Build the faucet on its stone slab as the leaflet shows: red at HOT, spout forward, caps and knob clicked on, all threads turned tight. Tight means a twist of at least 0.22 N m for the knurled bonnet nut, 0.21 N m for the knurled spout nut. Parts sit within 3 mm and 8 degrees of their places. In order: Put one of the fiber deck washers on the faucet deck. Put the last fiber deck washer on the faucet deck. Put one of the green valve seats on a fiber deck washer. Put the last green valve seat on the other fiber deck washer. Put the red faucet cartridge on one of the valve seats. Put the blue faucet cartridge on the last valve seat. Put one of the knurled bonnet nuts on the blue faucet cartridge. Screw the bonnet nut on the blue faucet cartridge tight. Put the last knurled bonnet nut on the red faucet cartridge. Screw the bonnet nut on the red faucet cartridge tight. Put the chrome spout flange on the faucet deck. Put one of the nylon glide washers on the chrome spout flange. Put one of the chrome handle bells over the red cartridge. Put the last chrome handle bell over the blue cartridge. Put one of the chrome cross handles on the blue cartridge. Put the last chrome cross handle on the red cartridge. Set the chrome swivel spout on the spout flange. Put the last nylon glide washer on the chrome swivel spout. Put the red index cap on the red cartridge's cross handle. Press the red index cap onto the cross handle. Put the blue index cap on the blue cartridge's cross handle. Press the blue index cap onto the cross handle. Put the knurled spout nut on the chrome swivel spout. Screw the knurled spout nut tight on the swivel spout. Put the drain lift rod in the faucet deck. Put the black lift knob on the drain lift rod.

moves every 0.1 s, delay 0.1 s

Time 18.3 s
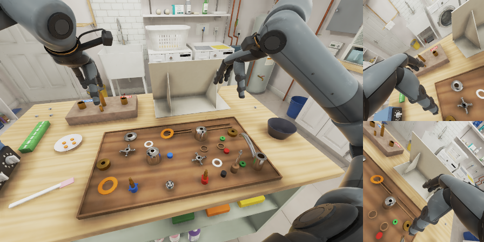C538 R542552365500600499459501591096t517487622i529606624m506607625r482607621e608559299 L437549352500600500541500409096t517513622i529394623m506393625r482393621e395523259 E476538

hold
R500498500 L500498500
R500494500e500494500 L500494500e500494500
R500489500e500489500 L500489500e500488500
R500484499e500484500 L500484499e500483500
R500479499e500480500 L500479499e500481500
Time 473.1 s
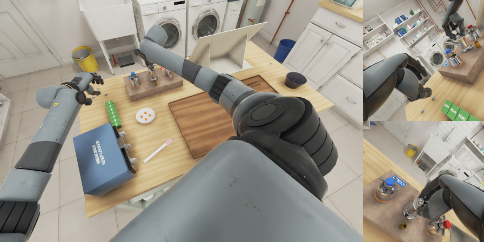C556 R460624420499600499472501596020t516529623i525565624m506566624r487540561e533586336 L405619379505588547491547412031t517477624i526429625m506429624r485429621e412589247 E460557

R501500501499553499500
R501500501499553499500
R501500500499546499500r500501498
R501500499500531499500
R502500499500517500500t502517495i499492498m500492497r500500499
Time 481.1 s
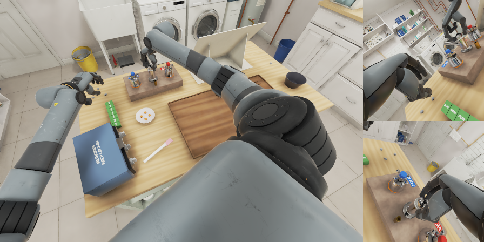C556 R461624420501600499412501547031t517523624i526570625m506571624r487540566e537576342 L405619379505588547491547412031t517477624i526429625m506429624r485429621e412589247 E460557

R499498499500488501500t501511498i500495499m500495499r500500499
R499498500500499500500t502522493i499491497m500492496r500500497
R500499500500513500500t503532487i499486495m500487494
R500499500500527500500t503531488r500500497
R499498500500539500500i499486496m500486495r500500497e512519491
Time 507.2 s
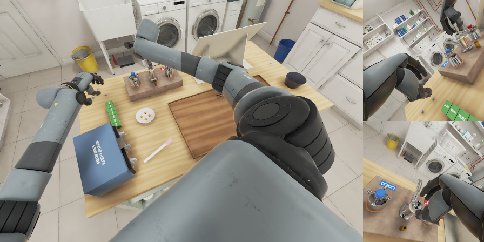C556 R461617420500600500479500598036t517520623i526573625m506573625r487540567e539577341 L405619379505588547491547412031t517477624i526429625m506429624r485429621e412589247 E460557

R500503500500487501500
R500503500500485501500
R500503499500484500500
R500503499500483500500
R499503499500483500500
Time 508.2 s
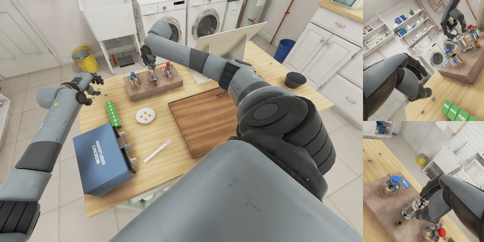C556 R461621420500600500434500575036t517520623i526573625m506573625r487540567e544575342 L405619379505588547491547412031t517477624i526429625m506429624r485429621e412589247 E460557

R500508499
hold
hold
Rt500502500i500498500m500497500
Rt500505500i500495500m500495500
Rm500495500
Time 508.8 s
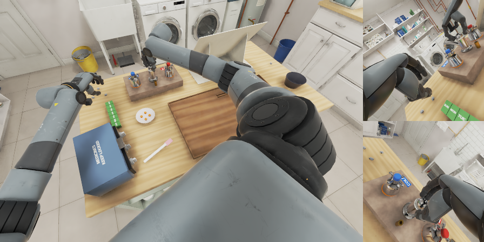C556 R461624420500600500434500575034t517521623i526572625m506572625r487540567e544576341 L405619379505588547491547412031t517477624i526429625m506429624r485429621e412589247 E460557

Rt500504500i500495500m500495500
Rt500504500i500495500m500495500
Ri500497500m500494500
Rt500504500i500500499m500500499
Rt501509498i500494499m500495498r500500499
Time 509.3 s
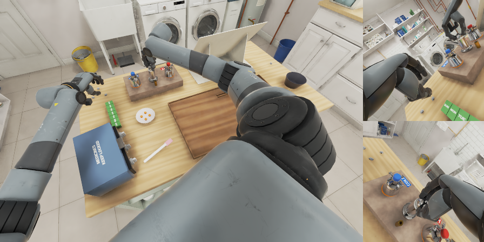C556 R461623420500600500434500575024t517526624i525567625m506566625r487540567e544576341 L405620379505588547491547412031t517477624i526429625m506429624r485429621e412589247 E460557

Rt502520494i499488497m500489495r500500497
Rt502521493i499487497m500487495
Rt502521493i499486496m500486495r500500497
Rt502522493r500500497
Rr500500497
Rt503524492i499485496m500487495r500500497
Rt503525491i499485495r500500497
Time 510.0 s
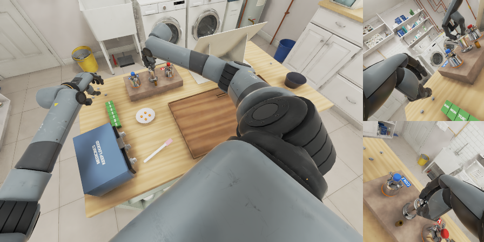C556 R461624420500600500434500575021t516528623i525566625m506565625r487540562e544576341 L405620379505588547491547412031t517477624i526429625m506429624r485429621e412589247 E460557

Rt504526490m500486494
R500500499500502500500t504527490i499485495r500501497
R500499499500505500500
R501500500499520500500t504528490i499484495
R501500500499536500500t505530488i499483494m500484493r500501499e490506498
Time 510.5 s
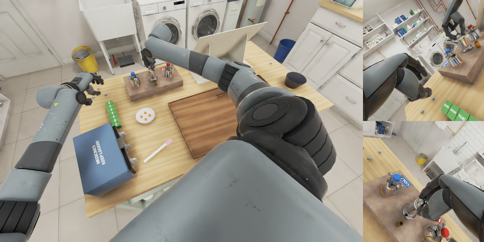C556 R460624420500600500437500577020t516529623i525565625m506565625r487541557e544577341 L405620379505588547491547412031t517477624i526429625m506429624r485429621e412589247 E460557

R501500500500535500500
R501500500500525500500t510530488r500501499
R502500500500513500500i499486495
hold
hold
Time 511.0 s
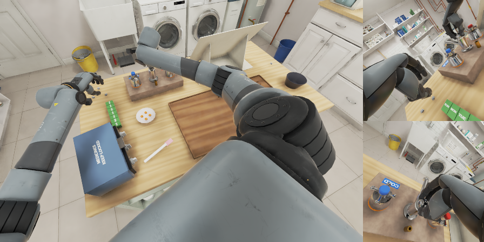C556 R460623420499600500479499598019t514529623i525562624m506566625r486543556e539579340 L405620379505588547491547412031t517477624i526429625m506429624r485429621e413589247 E460557

R504500500 L502499500
hold
Rt508528490
Rt504514496i499494498m500492497
Rt499500500i500499500m500499500
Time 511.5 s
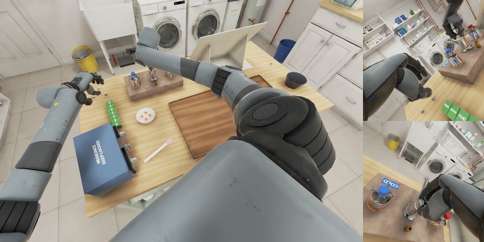C556 R460623420499600501479499598019t516529623i525563624m506566625r486543556e539579340 L405619379505588547491547412031t517477624i526429625m506429624r485429621e413589247 E460557

R503500500t499499500i500501500m500501500 L501499499
Rt499498500i500501500m500501500
Rt499498500i500501500m500502500
Rt499497500i500502500m500503500
Rt501495500i500504500m500504500r500499504
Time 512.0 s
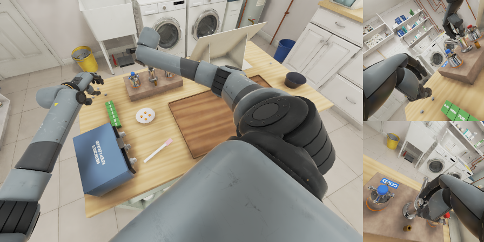C556 R460623420500600500480500598026t515526623i525567625m506569625r486543556e538579340 L405619379505588547491547412031t517477624i526429625m506429624r485429621e412589247 E460557

Rt502497500i500505500m500502500r500497506
Ri500504499r500498508 L499500499
R499499499
Ri500499500r500500504
Rr500500503
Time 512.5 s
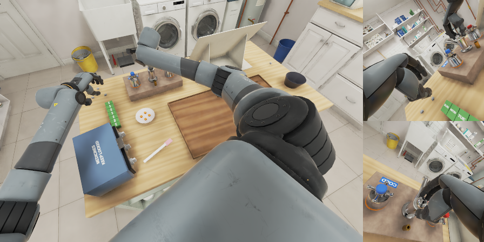C556 R461623420500600500480500598033t517522623i526572624m506571625r487540564e538579340 L405619379505588547491547412031t517477624i526429625m506429624r485429621e412589247 E460557

R499500500500497500500
R500500500500493500500
R501500500500490500500
R502499500500487500500i500501500 L501499500
R502499500500485500500
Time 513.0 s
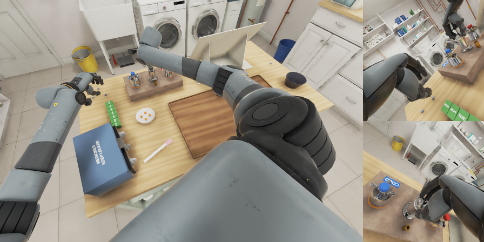C556 R460623420500600500469500595032t517522623i526570625m506571625r487540567e541578341 L405619379505588547491547412031t517477624i526429625m506429624r485429621e412589247 E460557

R501500500500484500500
R500500500500486500500 L500500500
R501499500500489500500
R500499500500493500500 L500500500
R500500500500497500500
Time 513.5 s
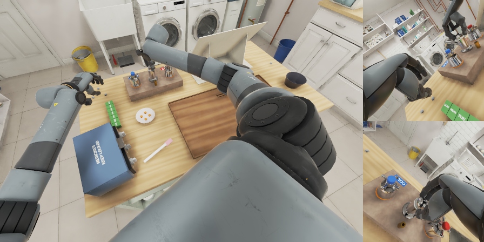C556 R461623420500600500446500584033t517522623i526571625m506571625r487540567e543577341 L405619379505588547491547412031t517477624i526429625m506429624r485429621e412589247 E460557

hold
Rm500498499
Rt500504500i500495500m500494499
hold
Rt500504500i500495500m500495500
Rt500504500i500500499m500496500
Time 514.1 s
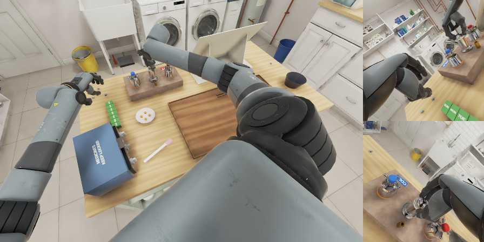C556 R461623420500600500445500584027t517525623i525569625m506567624r487540567e543577341 L405619379505588547491547412031t517477624i526429625m506429624r485429621e412589247 E460557

Ri500501500m500501500
Rt500499500i500499500m500499500
Rt501511497i499493499m500494498r500500499
Rt502522493i499486497m500488496r500500497
Rt503530488i499483494m500484493
Ri499484495r500500497
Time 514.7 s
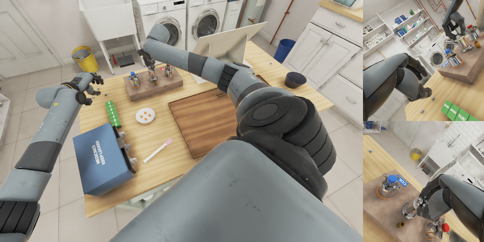C556 R461623420500600500445500584020t516529623i525567625m506564624r487540565e543577341 L405619379505588547491547412031t517477624i526429625m506429624r485429621e412589247 E460557

Rt504529489i499483495m500485494r500500497
R500499499r500500497
Rr500500497
Rr500500497
hold
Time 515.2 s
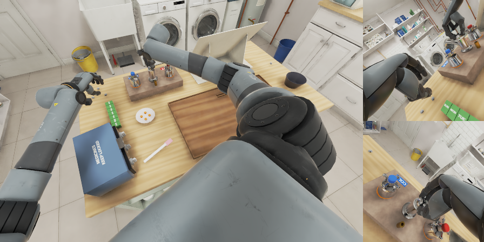C556 R461623420500600500445500584019t516529623i525566625m506563624r487540560e543577341 L405619379505588547491547412031t517477624i526429625m506429624r485429621e412589247 E460557

R500499499500501500500r500501498
R500499499500503500500
R500500499500511500500
R500500499499524500500r500501499
R501500499499526500500
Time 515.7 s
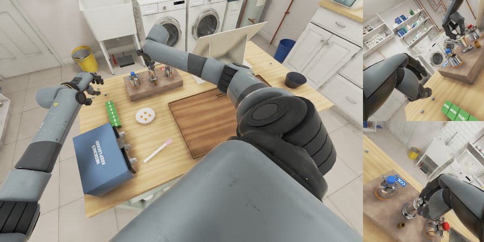C556 R461623420500600500456500590019t514529623i525566625m506564625r487541558e541578340 L405619379505588547491547412031t517477624i526429625m506429624r485429621e412589247 E460557

R501500500500520500500t508529489m500484493r500501499
R502500500500512499500
Rt512530488i499486495r500501499
R502500499500502500500
Rt513530488
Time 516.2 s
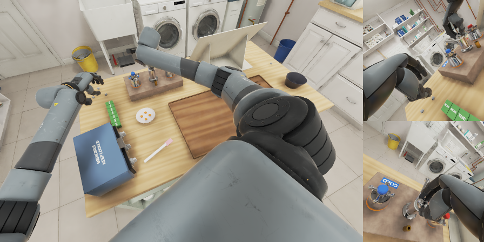C556 R461623420500600500479500598019t511529623i525564624m506565625r486543557e539580340 L405619379505588547491547412031t517477624i526429625m506429624r485429621e412589247 E460557

hold
hold
hold
R502500500t509522493i499489497m500488495
Rt502506499i500497499m500496499
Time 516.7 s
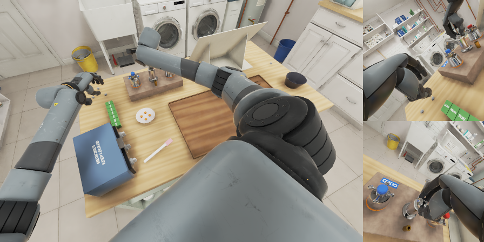C556 R461623420499600501479499598019t513529623i525565625m506565625r486543556e539580340 L405619379505588547491547412031t517477624i526429625m506429624r485429621e412589247 E460557

Rt499499500i500501500m500501500
Rt499499500i500501500m500502500
Rt500498500i500501500m500502500
Rt500498500i500502500m500502500
Rt501494500i501505500m500506500r500499502
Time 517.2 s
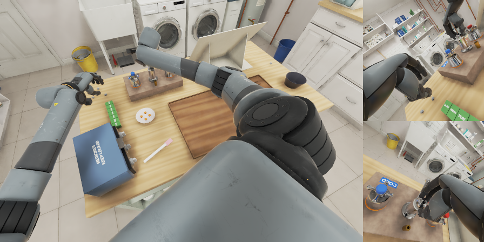C556 R461623420500600500480499598025t512527623i525568625m506567625r486543556e539580340 L405619379505588547491547412031t517477624i526429625m506429624r485429621e412589247 E460557

Rt503492500i501508499m500507499r500498506
Ri501506500m500506500r500497507
Rt503497501i500502500r500498506
Rm500501500r500500505
Rr500500503
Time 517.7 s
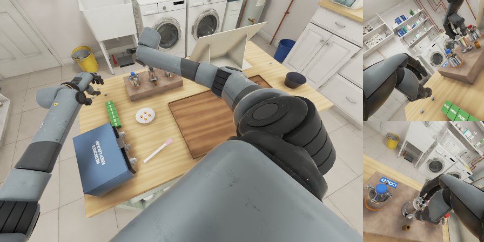C556 R461623420500600500480500598039t516519624i526575625m506574625r487540564e538580340 L405619379505588547491547412031t517477624i526429625m506429624r485429621e412589247 E460557

Rt501500500r500500502
hold
R500496500
R500483501500501500500e500491505
R501473505500504500500t500504500i500496500m500497500
R502479514499510500500t500505500i500495500m500495500
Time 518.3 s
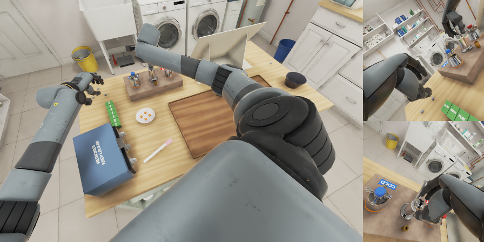C556 R461617421500600501483499598038t517520624i526574625m506574624r487540566e538577341 L405619379505588547491547412031t517477624i526429625m506429624r485429621e412589247 E460557

R503492523499515500500t500505500i500495500
R501499528500518500500t500505500i499495500m500495500
R502501528500518500500t500505500i500495500m500495500
R502502525500517500500i499495500m500495500
R503505520500514500500t500504500i499494500m500495500
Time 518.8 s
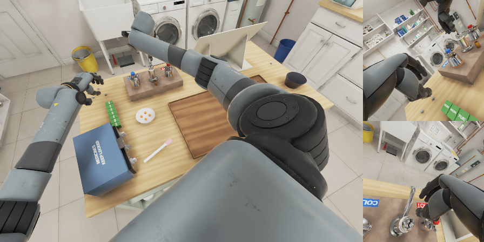C556 R463616435499600499514501599022t517527624i525565625m506566624r487540566e521570342 L405619379505588547491547412031t517477624i526429625m506429624r485429621e412589247 E460557

R502512512501509500500t500505500i499494500m500495500
R501519506501505499500t500505500i499494500m500495500
R500523503t500505500i499494500m500495500
R499522501t500505500i499494500m500495500
R500523500t500505500i499494500m500495500
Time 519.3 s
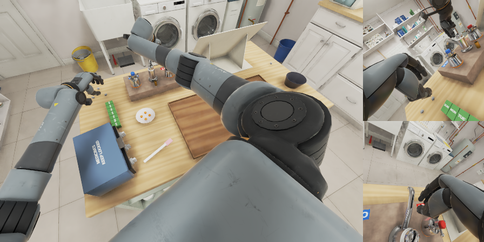C556 R463625438500600499522500597007t517534624i524556625m506558625r487540566e508568339 L405619379505588547491547412031t517477624i526429625m506429624r485429621e412589247 E460557

R500520500t500505500i500495500m500495500
R500511500t500505500m500495500
R499503500t500505500i500498499m500496500
R498500500500497500500t501509497i500495498m500496498
R496499500500494500500t502520492i499490495m500492495r500500497
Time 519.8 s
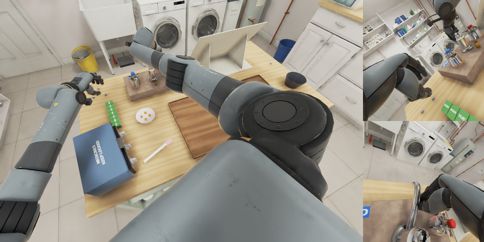C556 R463630438500600500520500598000t517541624i524552625m506552624r487540566e502567336 L405619379505588547491547412031t517477624i526429625m506429624r485429621e412589247 E460557

R497499499500493500500i499490496m500492496
R496499499501493500500t502511496i499493497m500496498r500500497
R496500499500493501500t502511496r500500497
R495500499500492501500t503515494i499490496m500494497r500500497
R493499499500492500500t502514494i499491496m500495497r500500497
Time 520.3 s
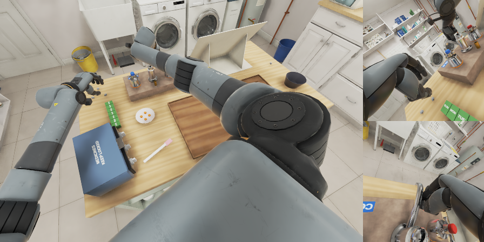C556 R461630438500600500509500600000t516543623i524552625m506550623r487540562e508570338 L405619379505588547491547412031t517477624i526429625m506429624r485429621e412589247 E460557

R493499498500493500500t503517493i499489496m500493497r500500497
R491500498500493500500t503520491i499488495m500492496
R489500497500492500500t504523489i499486494m500491495r500501498 L498500499
R488499496500491500500t504525488i499484493m500490494
R487499496500491501500t505528486i499483492m500488493r500501499
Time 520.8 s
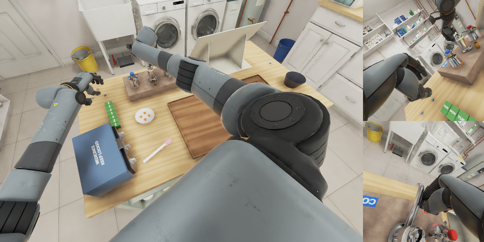C556 R459630438500600500494500600000t516544622i524552625m506549623r487541558e510571338 L405619379504588547491547412031t517477624i526429625m506429624r485429621e411589247 E460557

R486499496501492501500r500501499
R485499495501492500500r500501499
R484499495500491500500t505525486m500489493r500501499 L497501498
R483499495500491500500t504524487i499484493m500490494r500501499
R483499494500491500500t504522489i499485494m500491495r500501499
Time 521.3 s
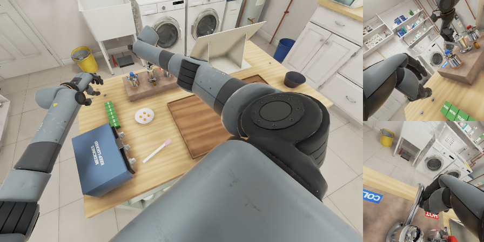C556 R457630438500600500483500599000t516545622i524552625m506549623r487542557e510571339 L404619379504588547491547412031t517477624i526429625m506429624r485429621e411589247 E460557

R482499494500491500500t503515493i499489496m500495497r500501498
R482499494500490500500t501507496i499493497m500498499r500501498
R482499493501491500500t500499499i500498499m500502501r500501498 L497500499
R483499493t500499499i500499499m500503501r500500501
R485499494500497500500t500500499r500499503
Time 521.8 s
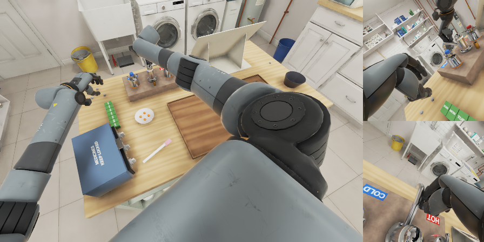C556 R455630438500600500471500596000t516542622i524552625m506550624r486543555e509569338 L404619379504588547491547412031t517477624i526429625m506429624r485429621e411589246 E460557

R487499494r500498504
Rr500498504
Rr500499503
Rm500499500r500500502
R489499495
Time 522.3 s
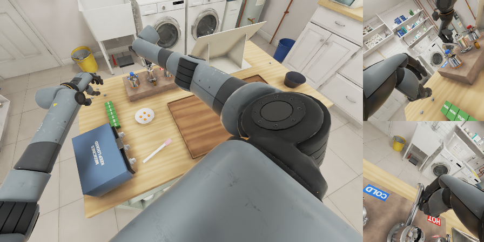C556 R455630438500600500470500595000t515541622i524551624m506552624r487541560e508569338 L404619379504588547491547412031t517477624i526429625m506429624r485429621e411589247 E460557

Rr500500501
R491499496500500500500
R494499497500505500500
R498499498500510500500t501502500m500499500
R502499499500514500500 L499500500
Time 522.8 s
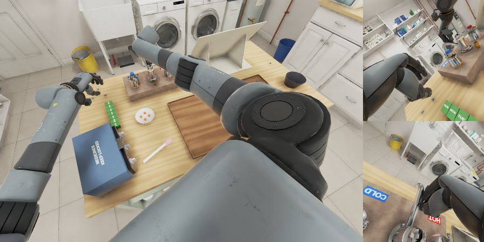C556 R456630438500600500478500598000t515541622i524551624m506552624r487541561e509570338 L404619379504588547491547412031t517477624i526429625m506429624r485429621e411589247 E460557

R505497500500516500500t502508498i500496499m500496498
R507488501500515500500t503520492i499490496m500491495
R507476500500510500500t505529486i499484493m500486492r500500498 L500500500
R507465497500502499500m500487492 L503500501
R507464492500494499500t505525487i499485493m500488493e536500511
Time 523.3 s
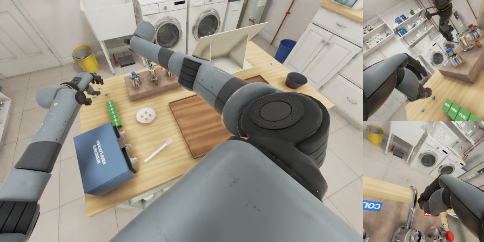C556 R459623438499600500498500600000t515545621i524551624m506550624r487541560e512570339 L405619379505588547491547412031t517477624i526429625m506429624r485429621e412589247 E460557

R506477485500488500500t503512494i500495498m500498497r500500501 L502499501
R504493480500483500500t502490501i501510501m500511500r500499505
R502499478500481500500t501476503i502520501m500517501r500498507
R501499477499481500500t501475503i502519500m500520502r500500506 L498501499
R500500477499481500500t500483501r500500503
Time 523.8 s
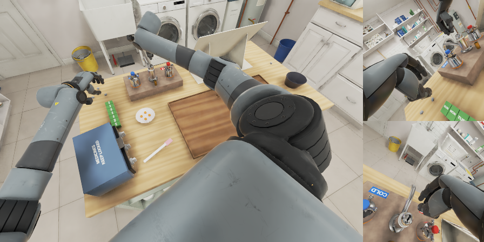C556 R461615429500600501472499596015t517532623i525564626m506562624r487540565e532573343 L406619380505588547491547412031t517477624i526429625m506429624r485429621e412589247 E460557

R500501478500482500500t500493500 L498500498
R500507483500485500500
R501512489499490500500
R501509495499495500500
hold
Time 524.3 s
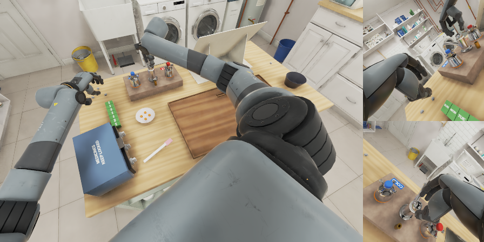C556 R461618420500600500448500586036t517520624i526573625m506573625r487540566e542577341 L405619379505588547491547412031t517477624i526429625m506429624r485429621e412589247 E460557

hold
hold
hold
hold
R500505500
R500510500
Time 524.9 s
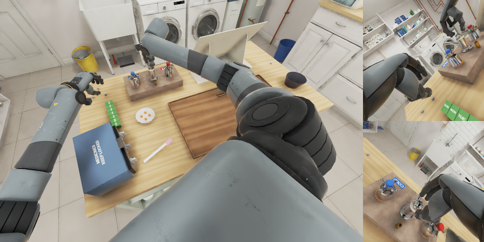C556 R461618420500600500448500585036t517520624i526573625m506573625r487540566e543577341 L405619379505588547491547412031t517477624i526429625m506429624r485429621e412589247 E460557

R500512500
R500510500
R501506500
hold
hold
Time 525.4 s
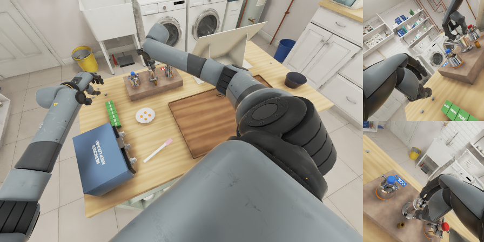C556 R461623420500600500448500585036t517520624i526573625m506573625r487540566e543579340 L405619379505588547491547412031t517477624i526429625m506429624r485429621e412589247 E460557

Rt500504500i500496500m500496500
Rt500506500i499494500m500494500
Rt500506500i499494500m500494500
Rt500505500i499494500m500494500
Rt500504500i500498500m500494500
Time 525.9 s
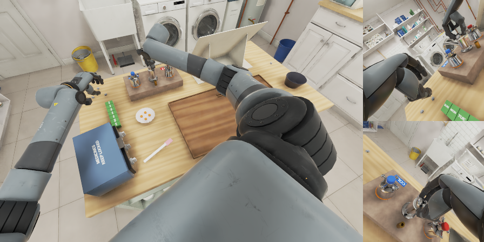C556 R461623420500600500448500585025t517526624i525568625m506566625r487540566e543579340 L405619379505588547491547412031t517477624i526429625m506429624r485429621e412589247 E460557

Rt500499500m500494500
Rt501506498i500494498m500496498
Rt502517495i499488497m500492496r500500498
Rt503528490i499484495m500487493r500500497
Rt503529490i499483495m500487494
Rt503522493i499487496m500490495r500500497
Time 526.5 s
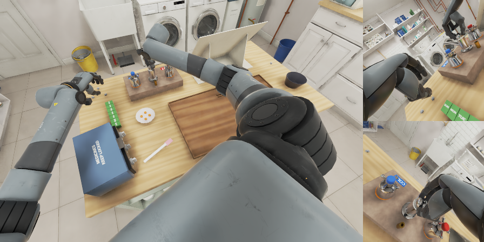C556 R461623420500600500448500585020t516528623i525566625m506563625r487540565e543579340 L405619379505588547491547412031t517477624i526429625m506429624r485429621e412589247 E460557

Rm500490496r500500497
hold
Rr500500497
hold
hold
R500499499500502500500r500501498
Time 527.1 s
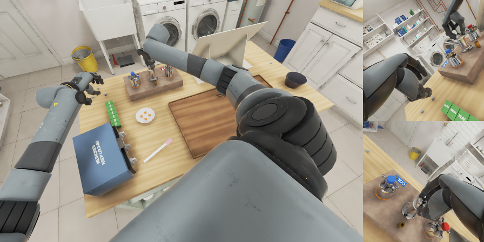C556 R461623420500600500448500585020t516528623i525566625m506563625r487540559e543579340 L405619379505588547491547412031t517477624i526429625m506429624r485429621e412589247 E460557

R500499499500506500500
R500500499500515500500
R500500499500524500500t505524492i499485496m500488495r500501499
R501500500500522500500t506527490i499484495m500486494r500501499
R501500500500515500500t509530488i499482494m500484492r500501499
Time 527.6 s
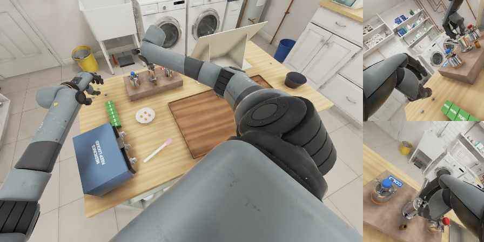C556 R461623420499600500470500596020t512528623i525565625m506564625r487542558e539581339 L405619379505588547491547412031t517477624i526429625m506429624r485429621e412589247 E460557

R501500500499508499500r500501499
Rt512530488
R501500500500501500500m500484493
hold
hold
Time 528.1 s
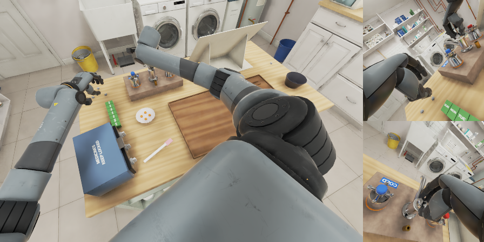C556 R461623420500600500479500598019t512529623i525565625m506564624r486543556e538581339 L405619379505588547491547412031t517477624i526429625m506429624r485429621e412589247 E460557

Rt510523493i499487496m500488495
Rt503508499i500496499m500496499
Rt500499500i500501500m500501500
Rt500499500i500501500m500501500
R501500499t500499500i500501500m500502500
Rt500498500i500502500m500502500e501497501
